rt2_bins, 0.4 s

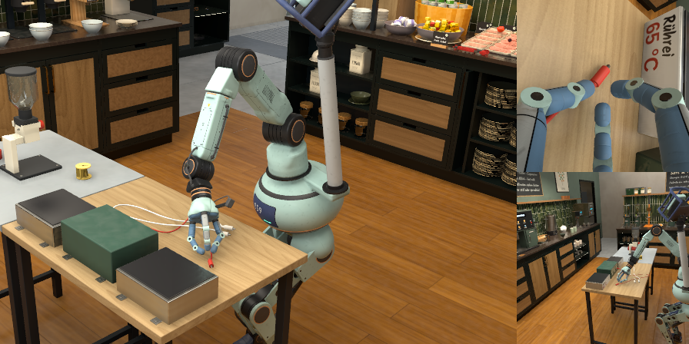R 448 348 837, 25 72 -65, 95 -4 32, 20, tips 0 -18 146, 15 9 145, -16 9 146. Base. Camera 1229 1795 1796, -50 -77 -40, -85 53 4

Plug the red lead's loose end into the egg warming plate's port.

0 129 139 114 129 128 128 214 128 126 129 130 129 129 126 129 129 128 128 128
